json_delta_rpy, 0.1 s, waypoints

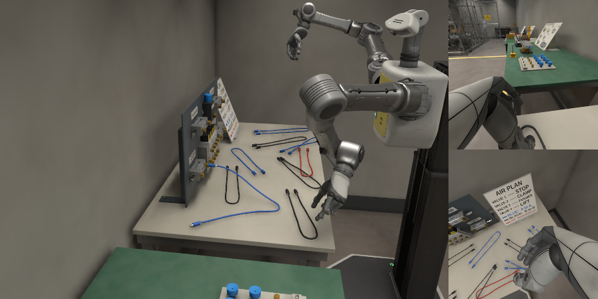R 464 -498 465, -13 74 -66, 60 -47 -64, 24, tips 15 30 134, 25 71 135, 6 70 135, -11 71 131. L 371 401 93, 55 9 -83, 15 -99 -1, 42, tips 12 -11 130, 16 -92 132, 7 -47 81, -11 -44 71. Base. Camera 471 1555 759, 16 -91 -37, -99 -17 0

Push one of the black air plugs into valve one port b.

{"right": {"position": {"x": 0.2, "y": -0.1, "z": -0.2}, "rotation": {"roll": -0.3, "pitch": 0.2, "yaw": 0.4}, "thumb": {"thumb_x": 0.1, "thumb_y": -0.6, "thumb_z": -0.8}, "index": {"index_x": 0.1, "index_y": 0.2, "index_z": 0.0}, "middle": {"middle_x": 0.0, "middle_y": 0.6, "middle_z": 0.2}, "ring": {"ring_x": 0.0, "ring_y": -0.1, "ring_z": 0.0}}, "left": {"position": {"x": -1.3, "y": -1.2, "z": 0.3}, "rotation": {"roll": -0.2, "pitch": 0.1, "yaw": -0.2}, "grip": 0.40, "thumb": {"thumb_x": 0.4, "thumb_y": -1.5, "thumb_z": -1.5}, "index": {"index_x": 0.0, "index_y": 1.6, "index_z": -1.5}, "middle": {"middle_x": 0.0, "middle_y": 0.0, "middle_z": 0.1}, "ring": {"ring_x": 0.0, "ring_y": 0.0, "ring_z": 0.1}}, "base": {"forward": 0.0, "left": 0.9, "turn_left": 0.0}}
